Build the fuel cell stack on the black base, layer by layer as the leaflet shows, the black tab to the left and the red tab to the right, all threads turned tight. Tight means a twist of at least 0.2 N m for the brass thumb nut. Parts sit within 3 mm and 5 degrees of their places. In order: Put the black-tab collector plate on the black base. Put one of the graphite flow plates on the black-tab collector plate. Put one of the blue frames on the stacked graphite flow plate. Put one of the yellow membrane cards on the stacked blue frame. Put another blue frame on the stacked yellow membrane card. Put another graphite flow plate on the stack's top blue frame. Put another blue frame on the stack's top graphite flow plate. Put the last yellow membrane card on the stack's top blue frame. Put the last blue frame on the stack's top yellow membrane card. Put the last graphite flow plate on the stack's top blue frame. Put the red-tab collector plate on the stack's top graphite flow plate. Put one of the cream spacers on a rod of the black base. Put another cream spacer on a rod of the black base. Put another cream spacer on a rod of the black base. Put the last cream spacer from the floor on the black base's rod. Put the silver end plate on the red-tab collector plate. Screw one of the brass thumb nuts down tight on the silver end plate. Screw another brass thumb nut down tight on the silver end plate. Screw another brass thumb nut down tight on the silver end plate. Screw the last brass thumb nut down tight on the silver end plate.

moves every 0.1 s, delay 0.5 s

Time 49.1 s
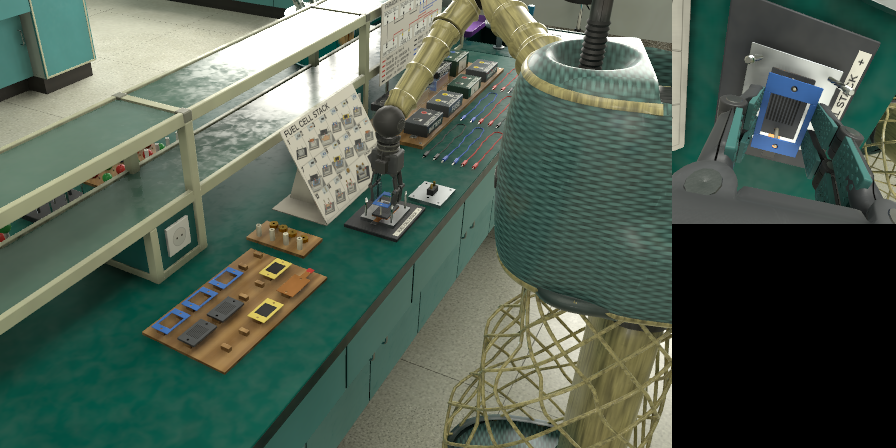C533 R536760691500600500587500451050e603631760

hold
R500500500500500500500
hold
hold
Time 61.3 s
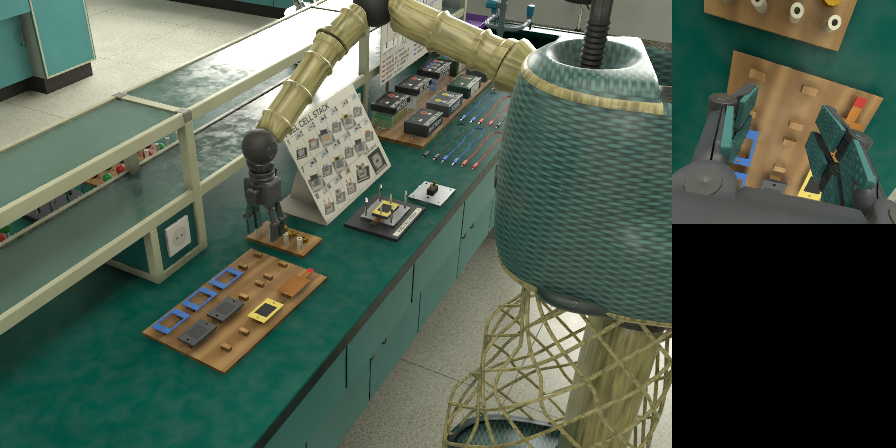C533 R452748628501600500585499447061e523626701

R495526497
R500515501
hold
hold
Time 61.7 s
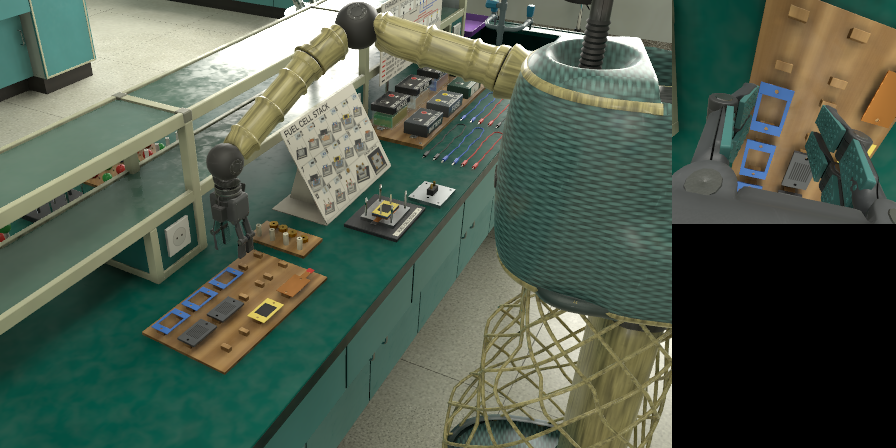C533 R434753615501600500584499446061e512636685

hold
R500507500
R500514500500499500500
R500515499
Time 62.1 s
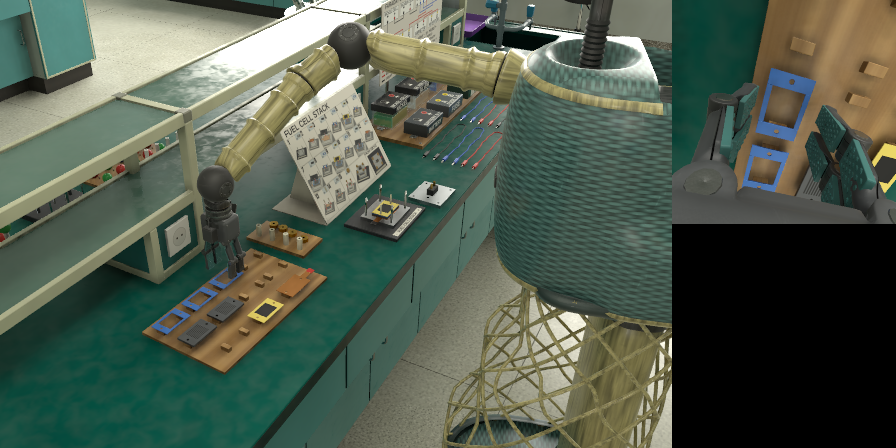C533 R430764611500600500584500446061e509645679

R500511499
R500507500
R500503500
hold
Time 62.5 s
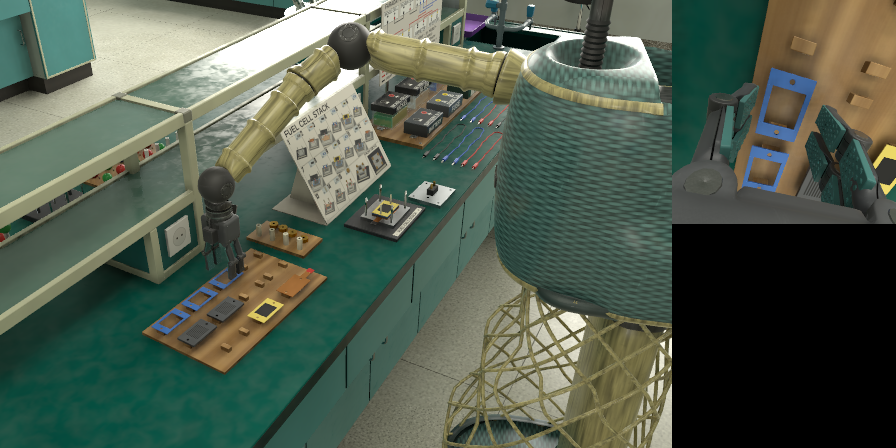C533 R430765611500600500584500446061e509645679

R500500500500500500485
hold
hold
hold
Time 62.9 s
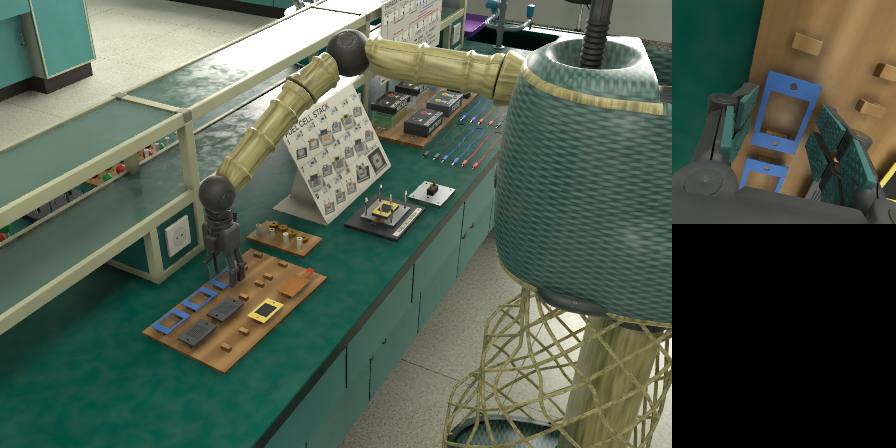C533 R430770611500600500585500447061e508649678

hold
R500500500500500500495
hold
hold
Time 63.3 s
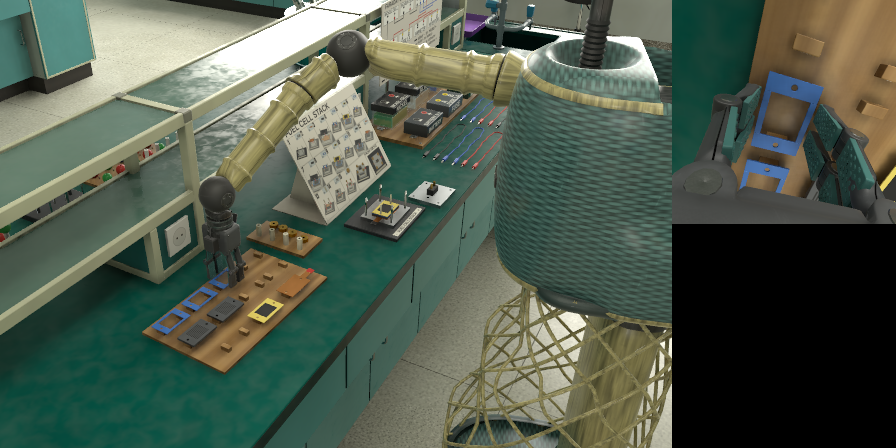C533 R430770611500600500585500447050e508649678

R501488499
R502474500
R507462505
R515459510
R525465518
R534476526
R539487529500499499500
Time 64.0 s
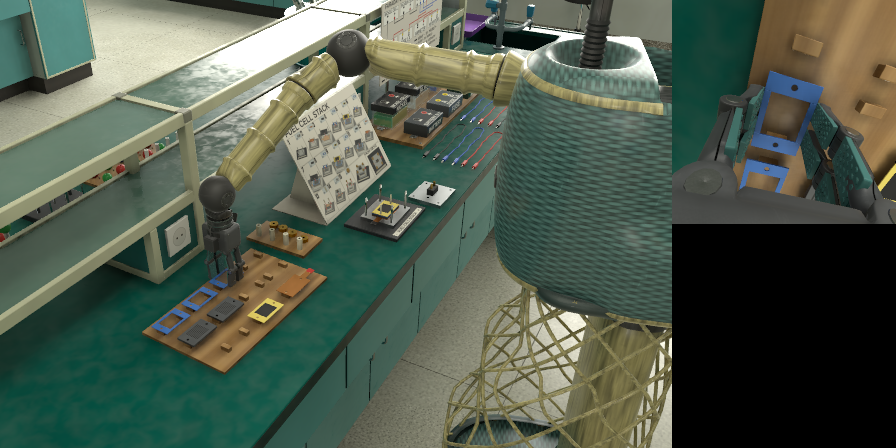C533 R430769611500600500585500447050e508648679

R541494530e523480533
R541499531
R542500531
R543501531500499499500
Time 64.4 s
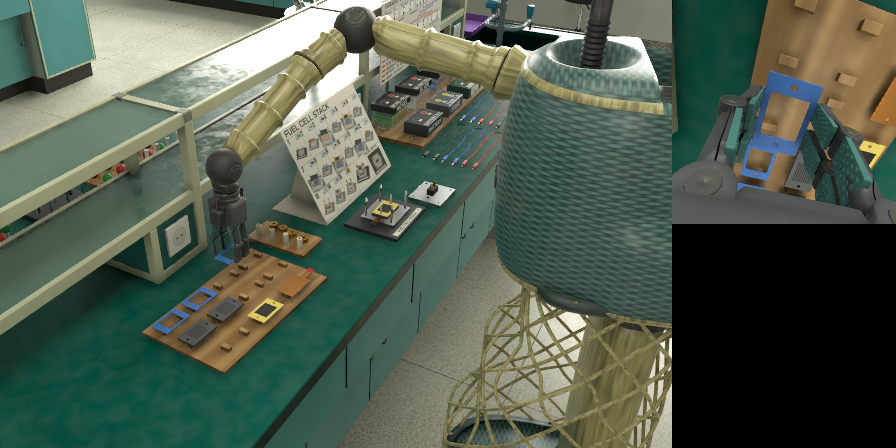C533 R436752616499600500585501447050e514635687

R542500531
R542501531
R542501531
R542501530
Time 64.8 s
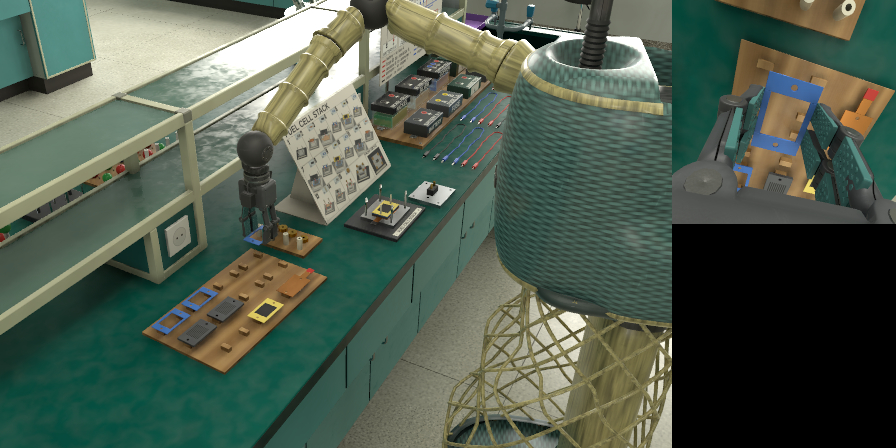C533 R454748629499600500585501448050e524625703

R542500531500499499500
R541500531
R541501531
R542501531
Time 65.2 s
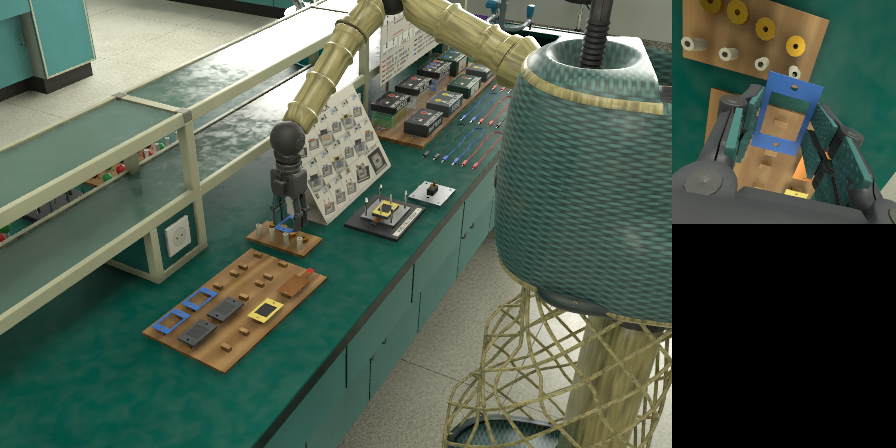C533 R472748643499600500586501449050e537621718

R542500530501499499500
R542500530
R542500531
R542500531
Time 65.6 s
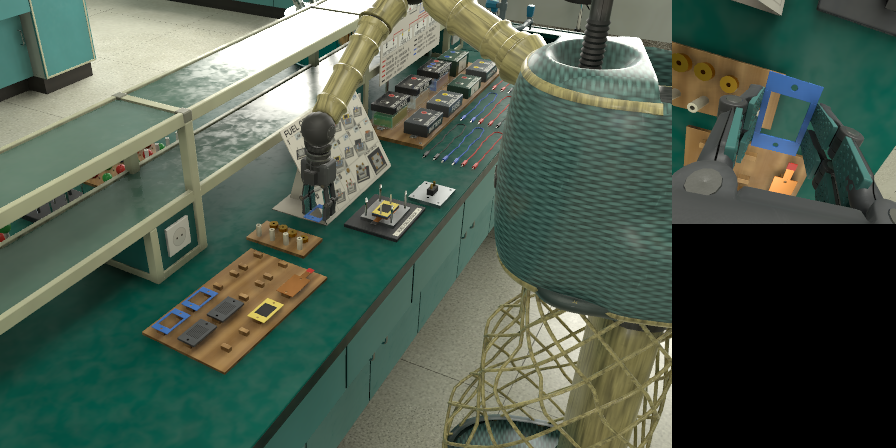C533 R490748657499600499586500449050e552618732

R541501530500499499500e554511526
R540502530e556515524
R538504529e556517521
R529509521501500499500e538516513
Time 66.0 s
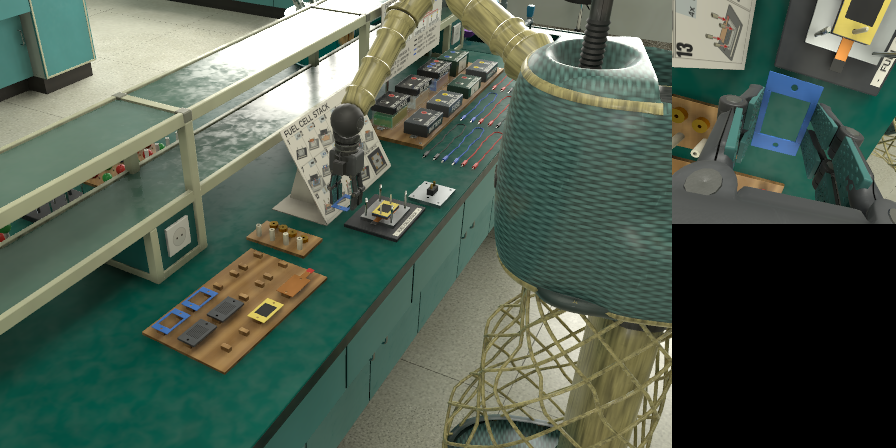C533 R509749670499600500587500450050e571618744

R517513512e518512507
R506509505
R501503501
hold
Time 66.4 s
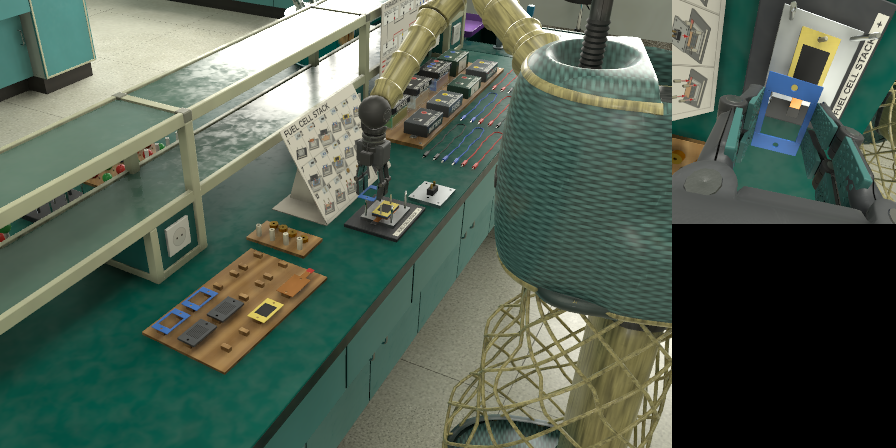C533 R527749684499600499587500451050e596623756

hold
R500504499
R499508498
R499510499
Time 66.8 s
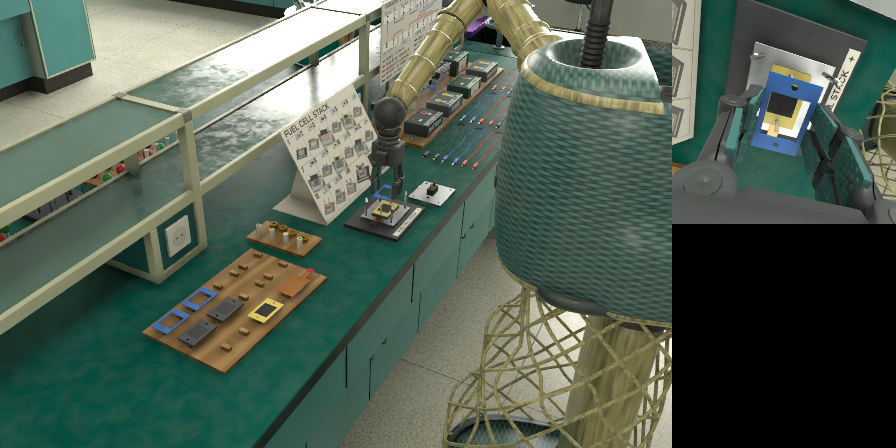C533 R535753690500600500587500451050e607628760

R500509499
R501509500
R500509500
R499511500
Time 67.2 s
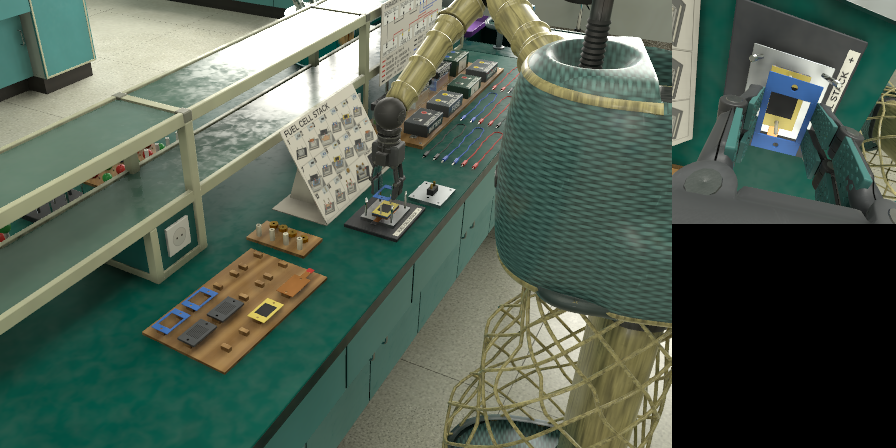C533 R536754691500600500587500451050e607628760

R500513499
R500513499
R500512499
R500507499
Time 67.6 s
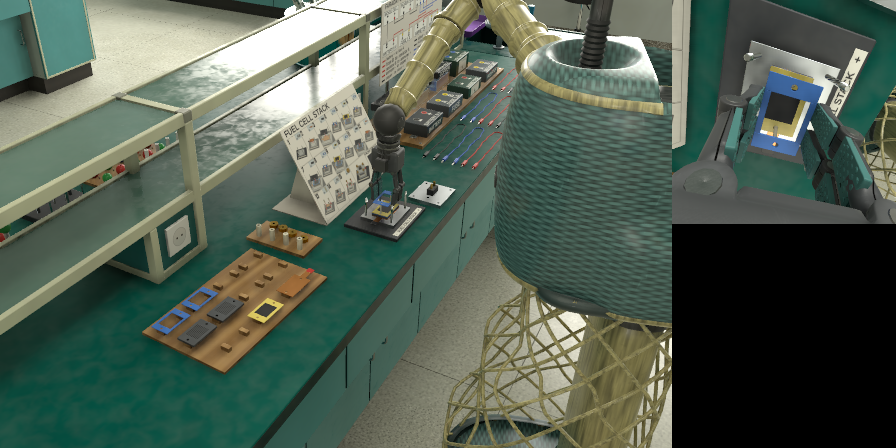C533 R536758690500600500587500451050e604629760

R500502500500500500510
hold
hold
R500500499
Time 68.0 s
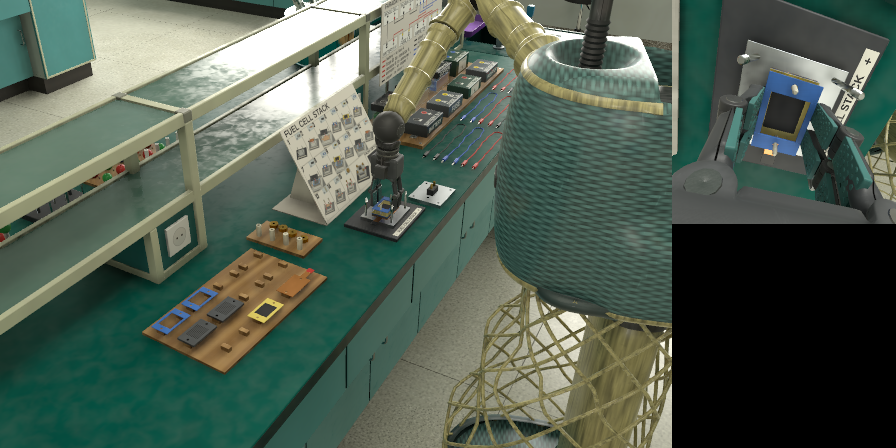C533 R536764690501600500587499451050e600631759

hold
hold
hold
R501487500
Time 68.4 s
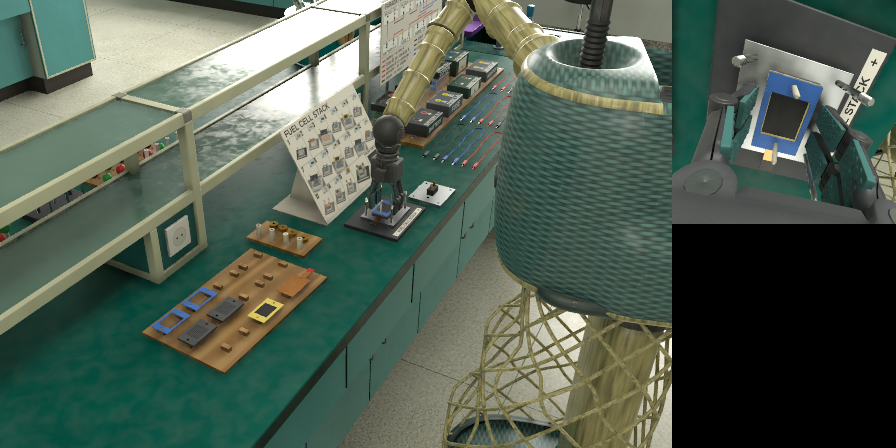C533 R536766690500600500587500451060e598632759

R500473499
R496463494e516488501
R490461488
R478473477
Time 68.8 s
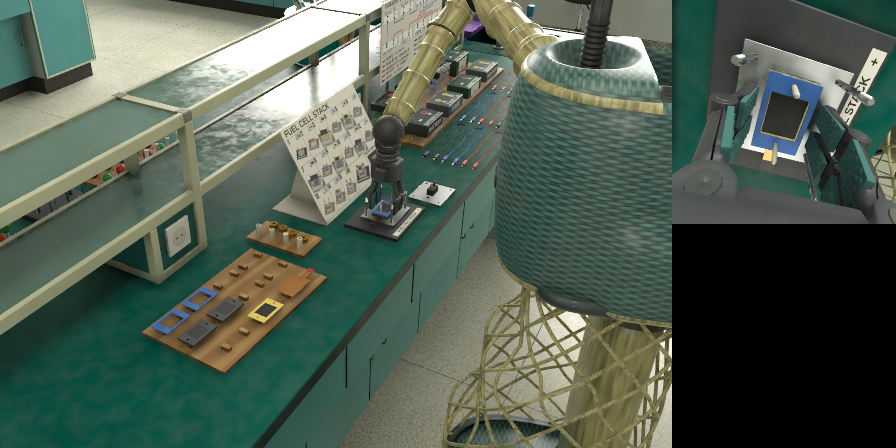C533 R536766690500600500587500451060e598632759

R468488465
R464497460
R464499460500501500500
R465499460
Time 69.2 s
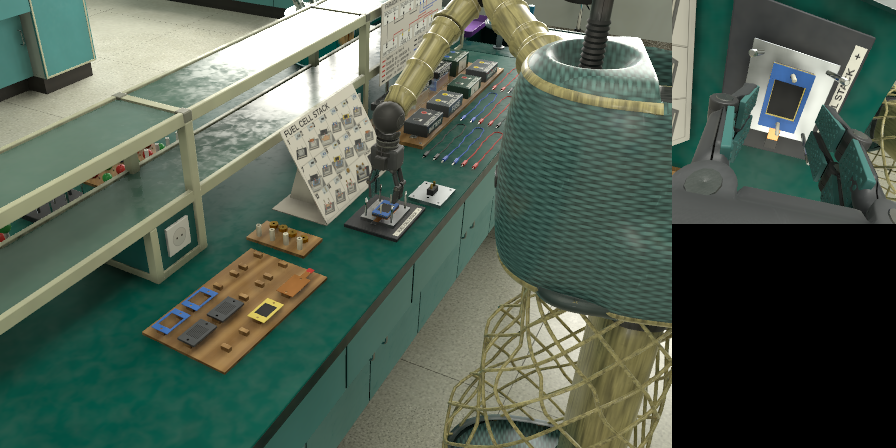C533 R534753689500600500587500451060e604628760

R464500460e448498471
R463500460
R463500460
R464500460499501501500
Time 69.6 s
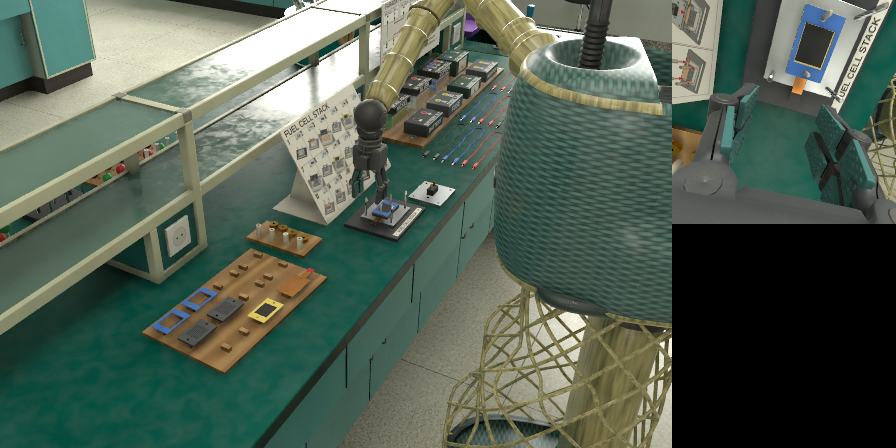C533 R521748674501600501587499451060e585619751

R465500460
R464500461
R463500461
R464500460
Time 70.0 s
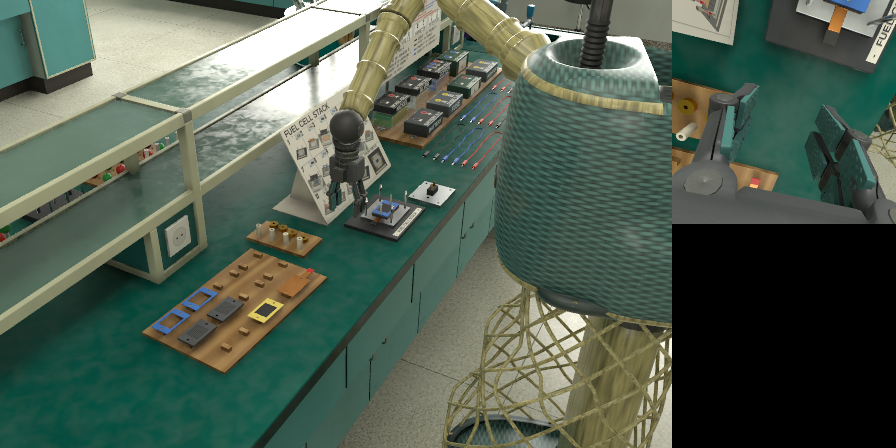C533 R505748657501600501587499450060e561617738

R464499460500501501500
R464500460
R465500461
R465500461
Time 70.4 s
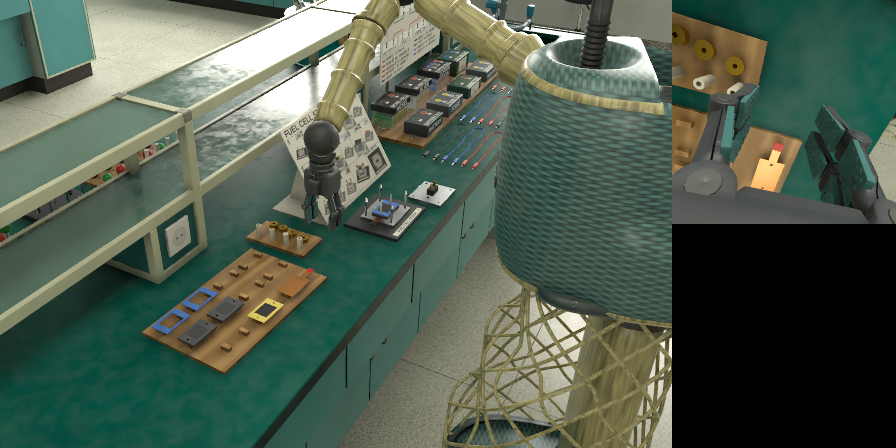C533 R489748640501600500586499449060e543617722

R464500462
R464500461499501501500
R464499461
R465500461
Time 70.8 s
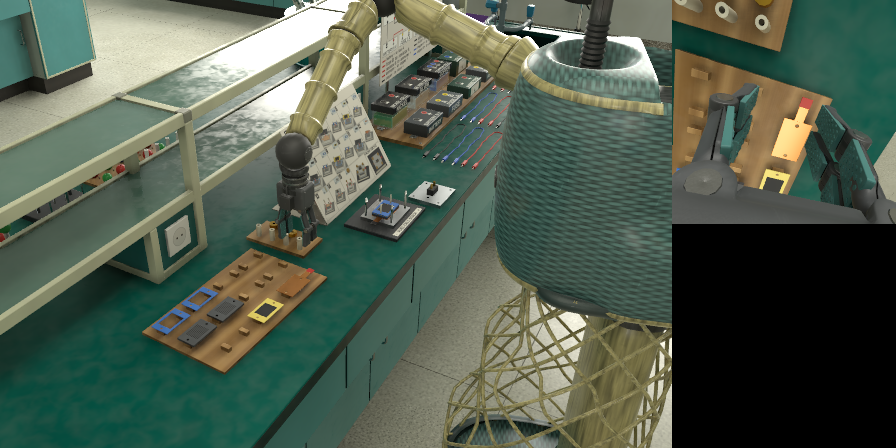C533 R473748622501600501586500449060e528620706

R465501461
R465505461500501501500
R466509463
R470520468
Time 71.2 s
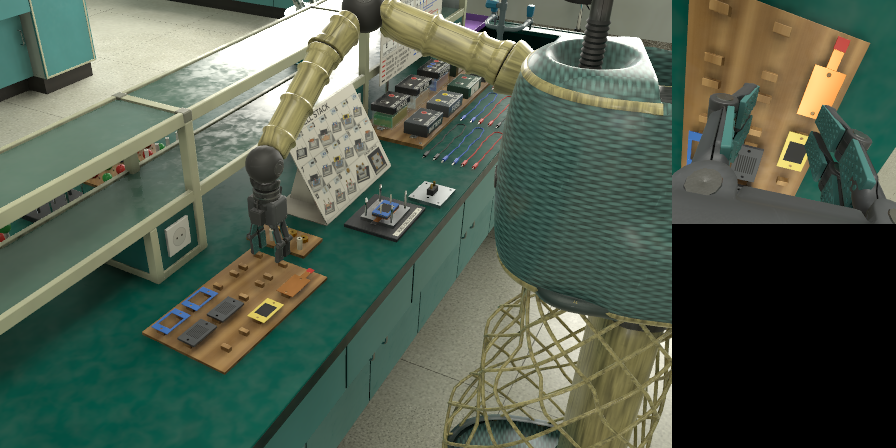C533 R458748605501600500585499448060e517625690

R476529475
R487531487
R496526497
R500514501
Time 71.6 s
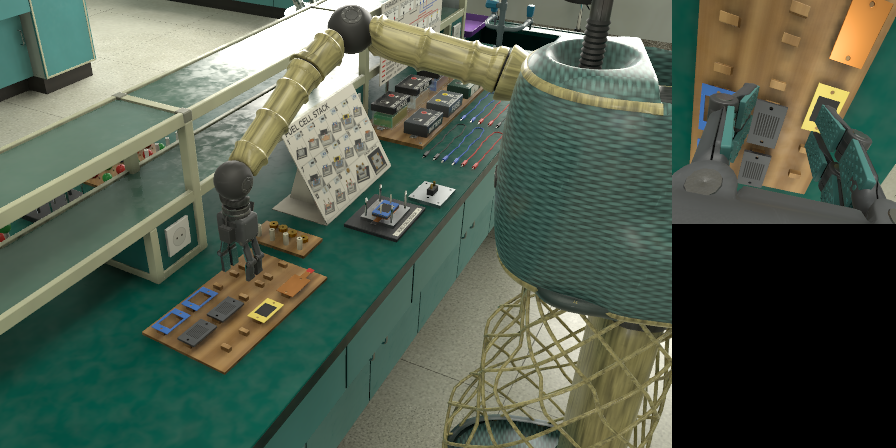C533 R442750588501600500585499447060e509633673

R501504501
hold
hold
hold
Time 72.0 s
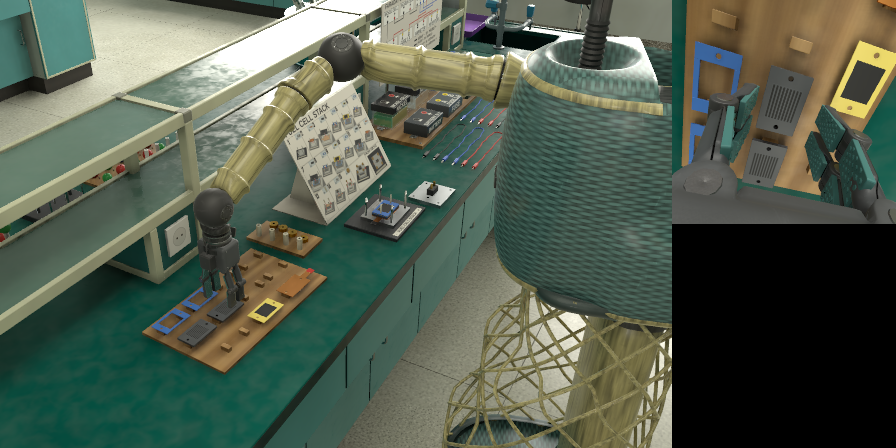C533 R434761579501600500585499447060e503645659

hold
R500500501
hold
hold
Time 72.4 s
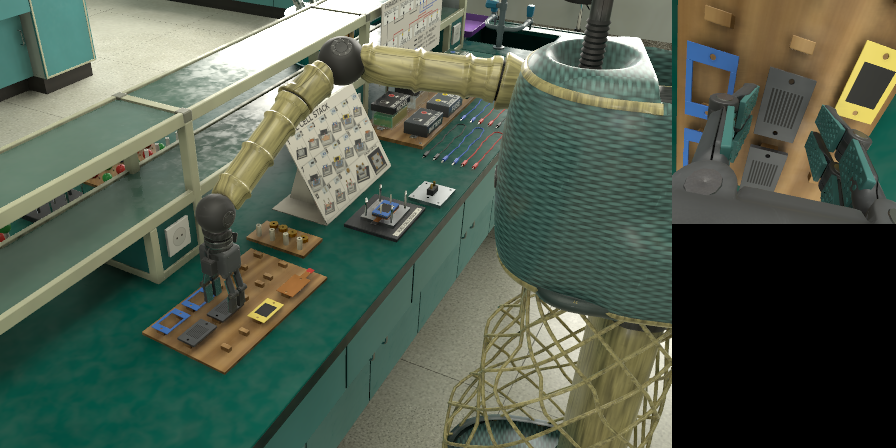C533 R434764579500600500585500447060e503647659

hold
R500507501
R500513501
R500514500
R500511500
R501507500
R500503499
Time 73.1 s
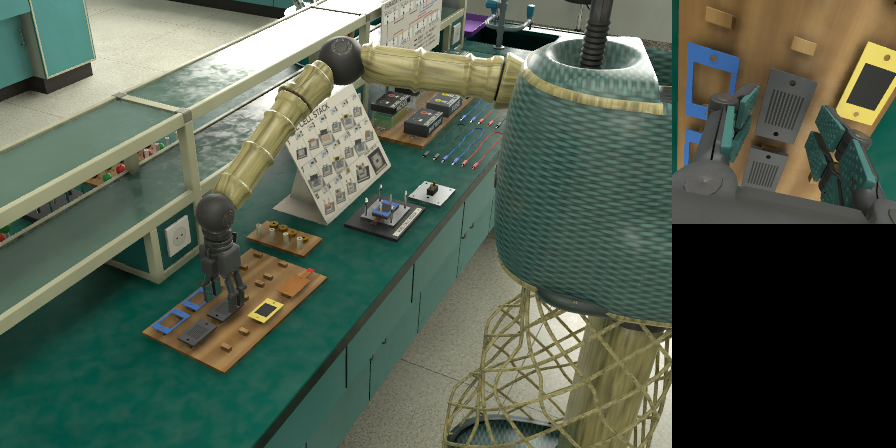C533 R434764579500600500585500447060e503647659

R500501499
hold
R500500500500500500485
hold
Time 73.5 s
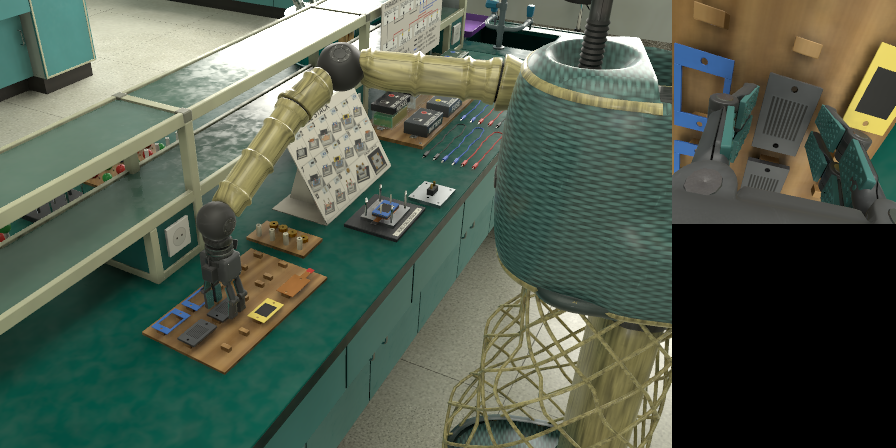C533 R434769580500600500585500447060e503651658

hold
hold
hold
hold
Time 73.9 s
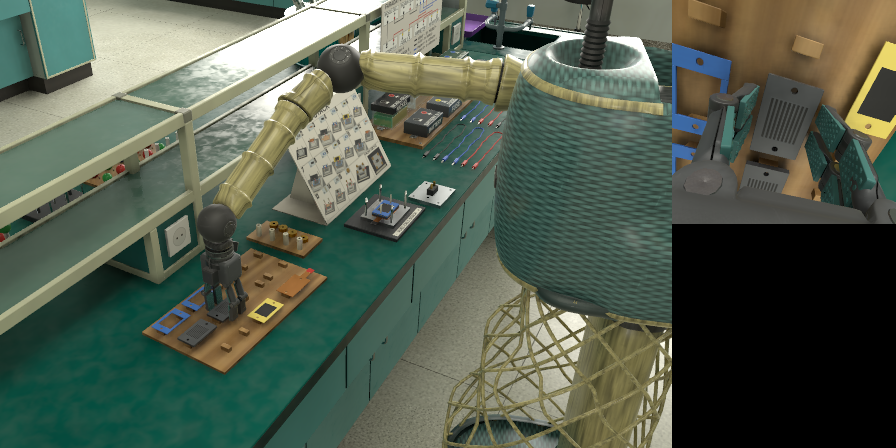C533 R434770579500600500585500447060e503652658

hold
hold
R500499499
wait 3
R501487500
R502473501
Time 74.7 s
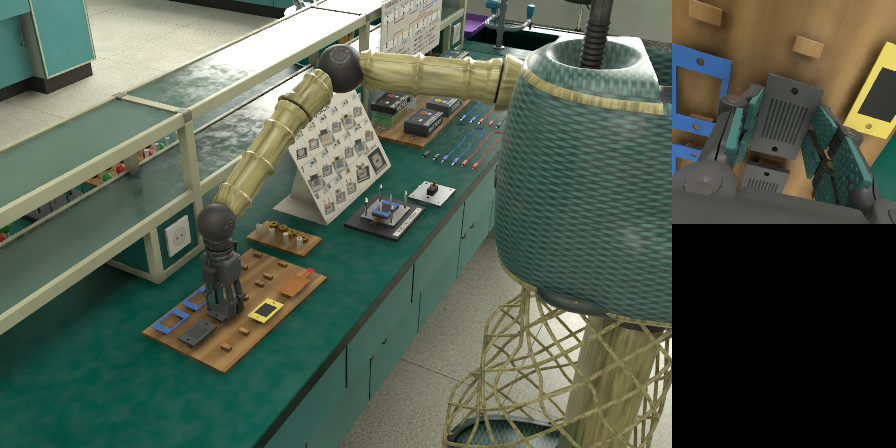C533 R434770580500600500585500447049e503652658

R507461507
R515458515
R523466525
R530478534
R535488538
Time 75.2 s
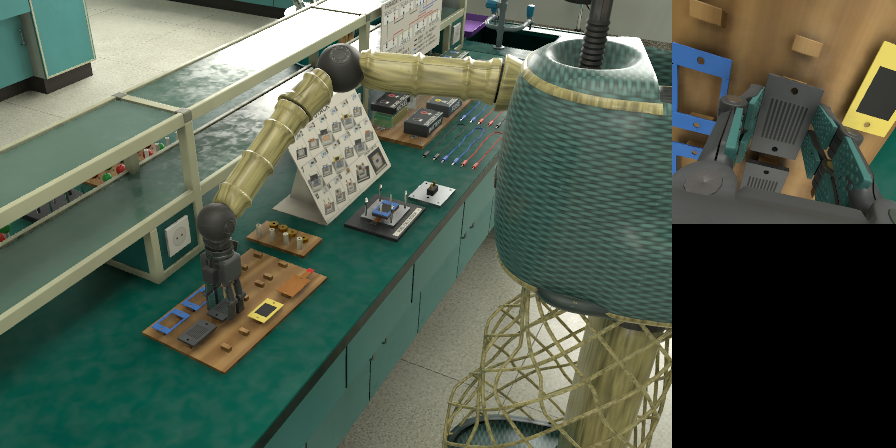C533 R434768579500600500585500447049e503650658

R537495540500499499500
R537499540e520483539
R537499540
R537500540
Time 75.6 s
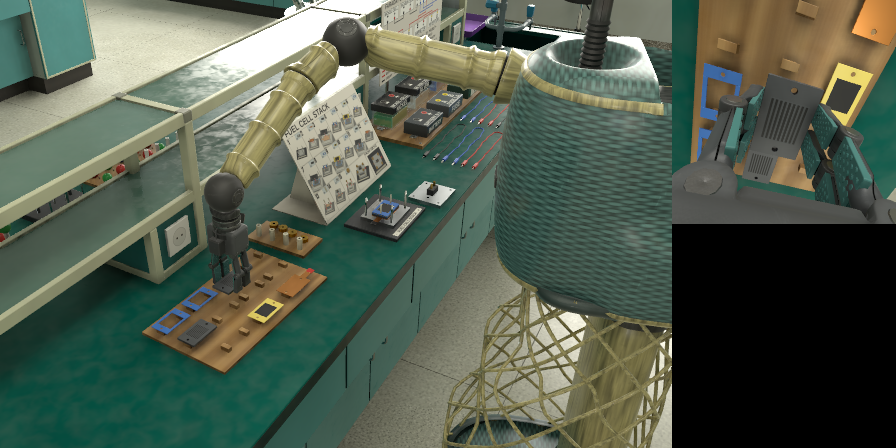C533 R440752586499600500585501447049e507637669

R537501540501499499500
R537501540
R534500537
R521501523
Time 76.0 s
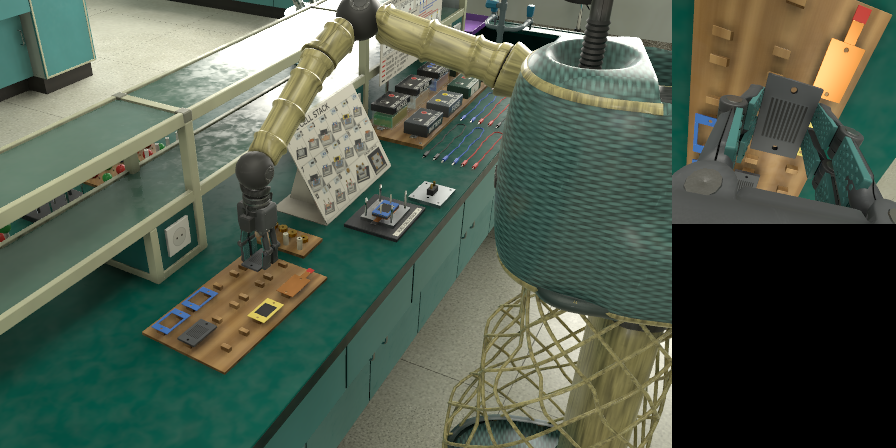C533 R456749603499600499585501448049e515627687

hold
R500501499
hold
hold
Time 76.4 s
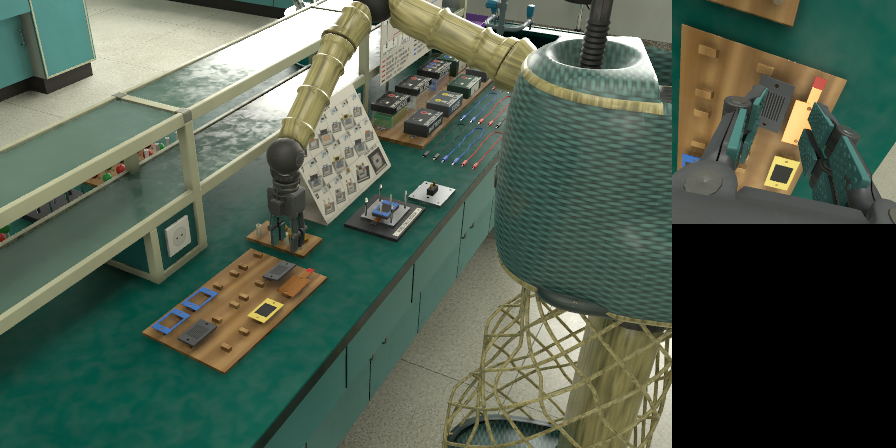C533 R472749620499600500586501448045e526621703

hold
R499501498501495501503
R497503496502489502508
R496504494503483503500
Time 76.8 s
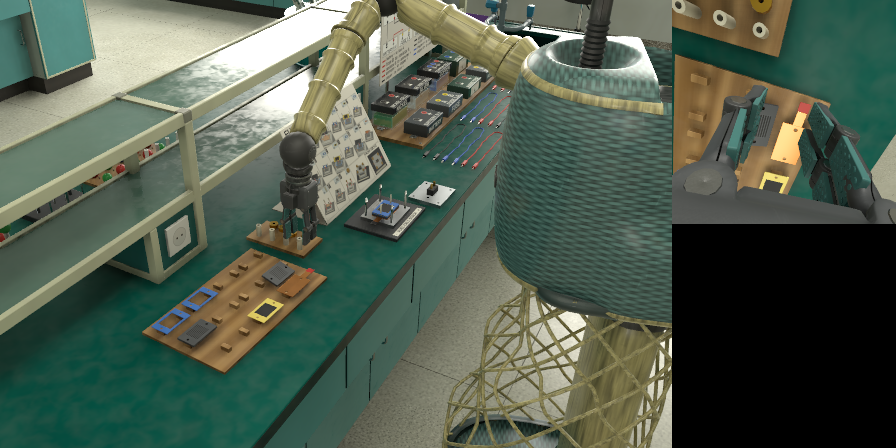C533 R477749626499600500586500448045e530620709

R496505494503479504506
R495505494504477504500
R495505493505477504505
R495505493505478503500
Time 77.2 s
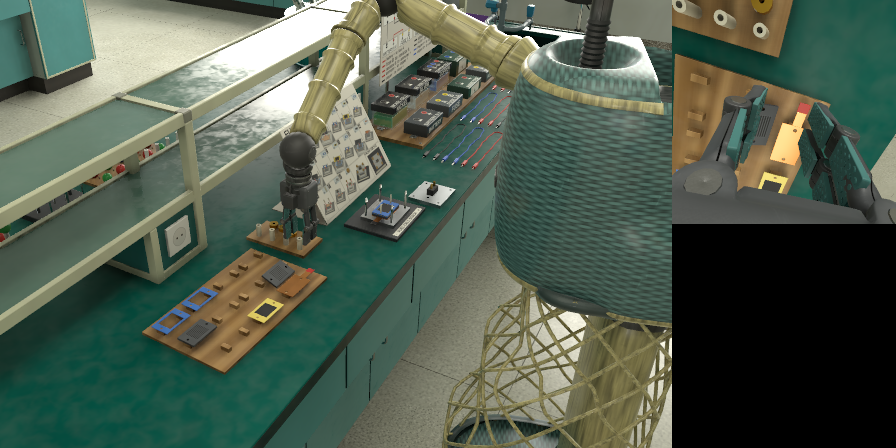C533 R477749626499600501587501451047e530620708

R495505493505478503505
R495506493506477503500
R495506494507477503505
R495505493507478502500
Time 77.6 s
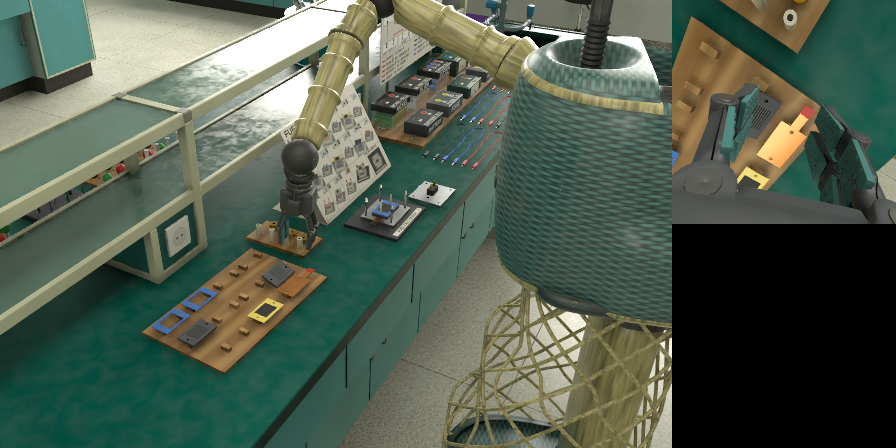C533 R475751624493600504598508480059e527620704

R495504493507478502505
R496505493507478502500
R496506494508478502505
R495507493508478501500
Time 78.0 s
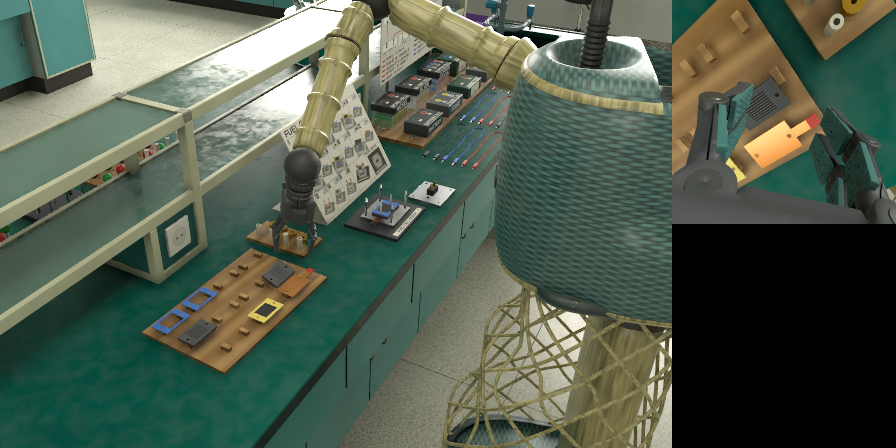C533 R473754621486599509598512516070e523620698

R494507493509479501505
R494509494509479501500
R494511495508480501500
R493514498506486501500
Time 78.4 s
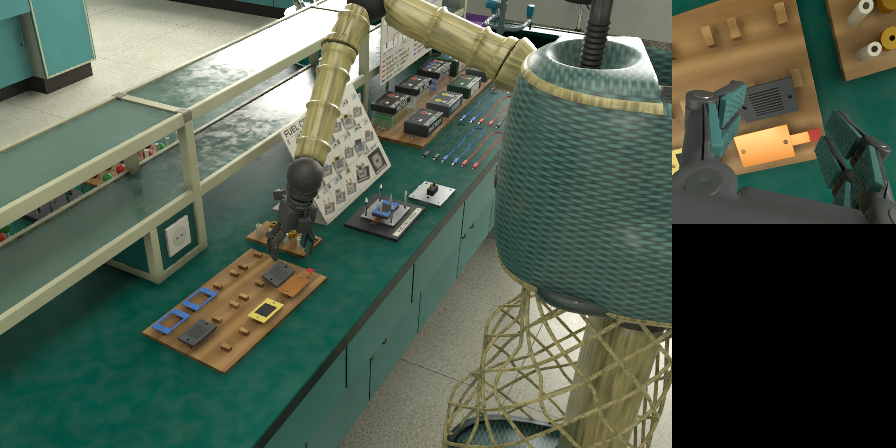C533 R470756618479597513586512549080e520618690

R494515501504493500500
R497510501e496509498
hold
R500499500
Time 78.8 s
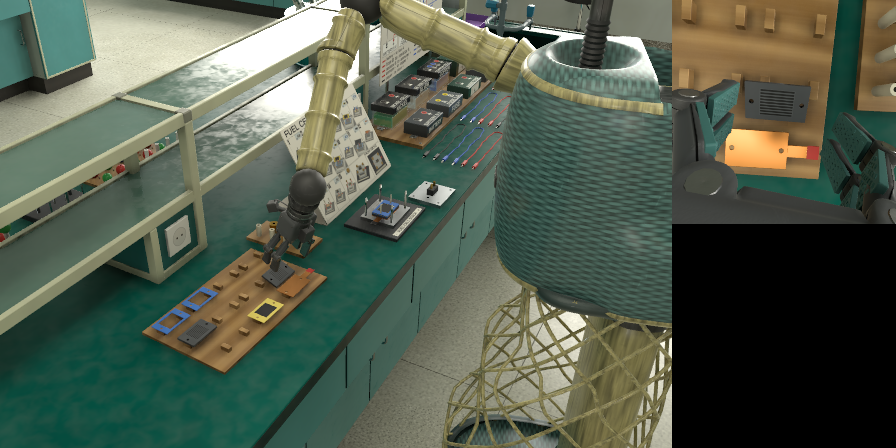C533 R468760615472594518565505576091e516617681

hold
R500501500
R497506501
R495511502500499500500
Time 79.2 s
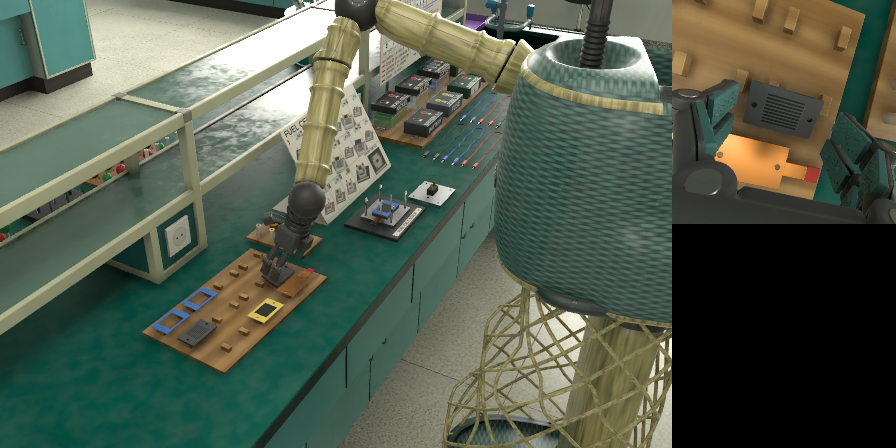C533 R465766615470593520553499585091e513620677

R496512502
R497511502
R497506502
R499503501
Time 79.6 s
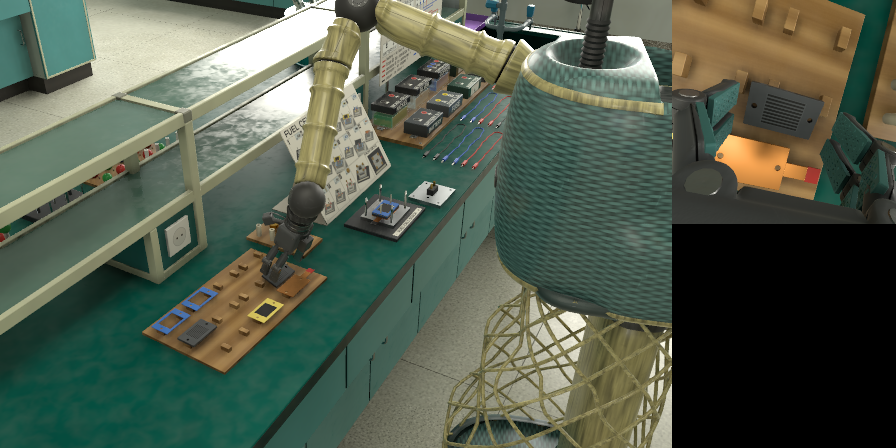C533 R465766615469593520553500585091e513621677

hold
hold
hold
R500500499500500500484
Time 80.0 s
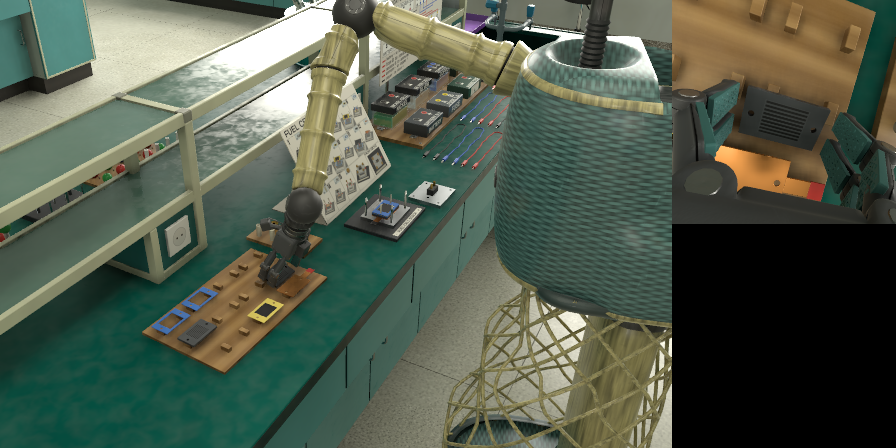C533 R464771616469593519552500585091e512624676

hold
hold
hold
hold
R500500500500500500495
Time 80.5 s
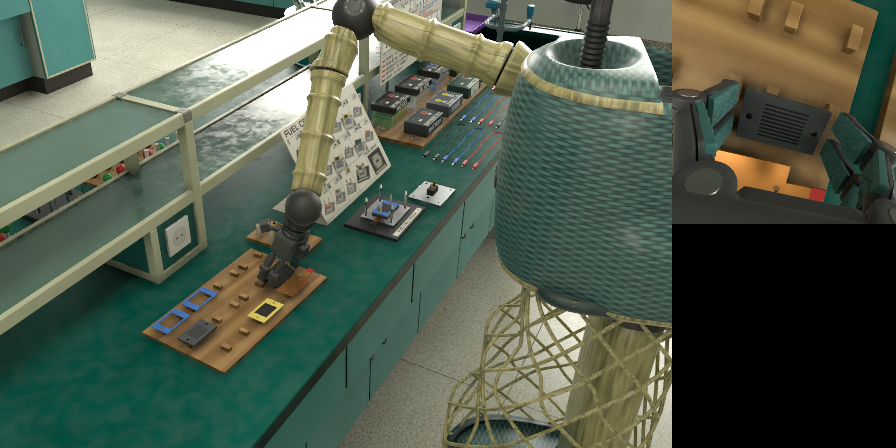C533 R463771616469593519552500585091e512625676

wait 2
R500486500
R501472501
R507460506500500499500
R515457514499500498500
R523465525498500497500e526472533
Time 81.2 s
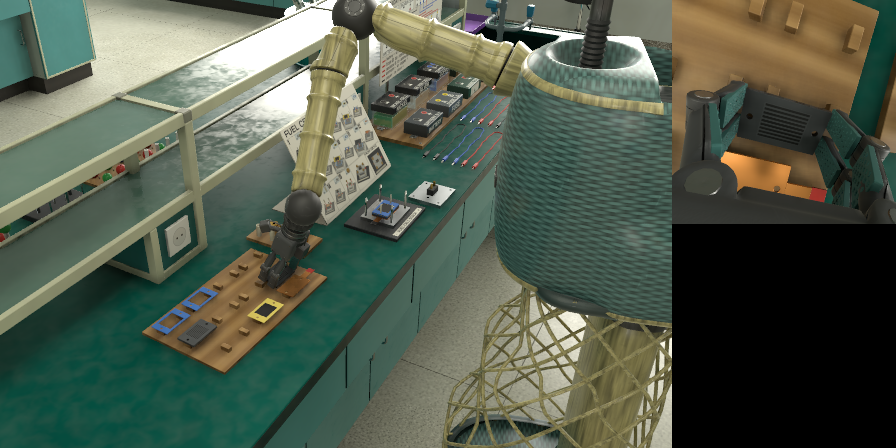C533 R463771616469593519552500585080e512625676

R531478533498500495500e528480541
R536489538497500495500
R537495539497500495500
R538499539498499494500
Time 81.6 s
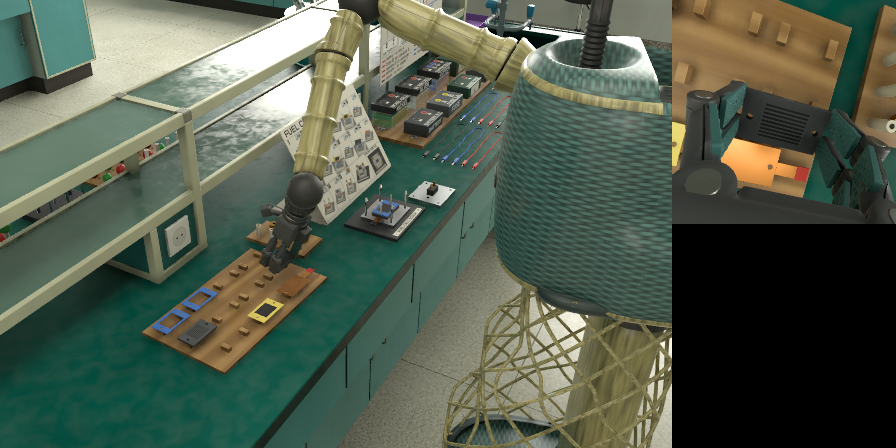C533 R465758618470593519552500585080e515616679

R538500539498499494500
R538500539497500495500
R539501540497500494500e537499541
R538501540498499494500e539500539
